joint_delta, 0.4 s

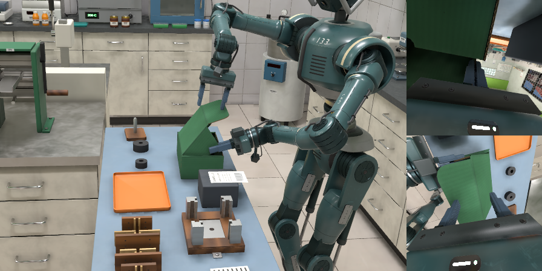R joints 104 15 -102 93 -87 81 -1, 475 -15 1086, 18 -4 -98, 96 -20 18, 69. L joints 58 36 -104 114 -26 -72 101, 492 68 958, 94 -21 -29, 23 97 3, 3. Torso joints 483. Base. Camera 1056 1581 1656, -31 -88 -37, -95 31 4

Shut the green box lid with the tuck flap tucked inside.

R443494480463492471468491 L504494504494514491489498 B500500500
